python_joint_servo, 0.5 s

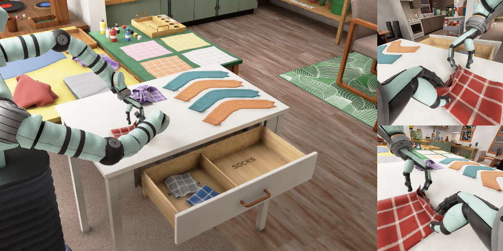R joints 59 30 -50 59 107 -62 22, 589 -52 877, -38 44 -82, 86 49 -13, 23, tips 13 22 104, 18 57 105, 4 57 105. L joints 99 27 -141 61 31 37 115, 587 54 883, -38 -44 -82, -86 49 13, 23, tips 13 -22 105, 18 -57 105, 3 -57 105. Torso joints 288. Base. Camera -34 -1321 1853, 46 70 -55, 84 -54 2
right.servo_j([1.030, 0.521, -0.870, 1.031, 1.874, -1.074, 0.376])
right.gripper.move(0.023)
right.move_thumb(0.013, 0.022, 0.104)
right.move_index(0.018, 0.057, 0.105)
right.move_middle(0.004, 0.057, 0.105)
left.servo_j([1.733, 0.465, -2.470, 1.058, 0.538, 0.645, 2.001])
left.gripper.move(0.023)
left.move_thumb(0.013, -0.022, 0.105)
left.move_index(0.018, -0.057, 0.105)
left.move_middle(0.003, -0.057, 0.105)
torso.move(0.288)
base.move(0.000, 0.000, 0.000)

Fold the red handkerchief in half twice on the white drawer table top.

right.servo_j([1.079, 0.467, -0.841, 0.889, 1.908, -1.097, 0.285])
right.move_thumb(0.012, 0.022, 0.104)
right.move_middle(0.004, 0.058, 0.105)
left.servo_j([1.694, 0.449, -2.425, 0.936, 0.407, 0.689, 2.085])
left.gripper.move(0.022)
left.move_middle(0.003, -0.058, 0.105)
